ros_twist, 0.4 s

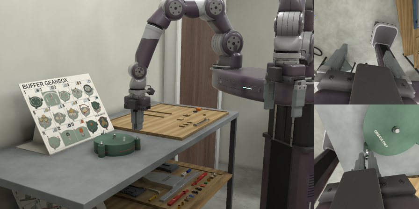R 438 -240 98, 0 0 -100, 64 -77 0, 12. L 248 341 274, 0 0 -100, 0 -100 0, 94. Base. Camera 973 1088 483, -42 -89 -20, -91 42 1

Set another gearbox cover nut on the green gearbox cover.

right_twist: {linear: {x: 0.000, y: -0.002, z: -0.012}, angular: {x: 0.00, y: 0.00, z: 0.00}}
right_gripper: {position: 0.007}
left_twist: {linear: {x: 0.000, y: 0.000, z: 0.000}, angular: {x: 0.00, y: 0.00, z: 0.00}}
left_gripper: {position: 0.094}
cmd_vel: {linear: {x: 0.000, y: 0.000}, angular: {z: 0.000}}
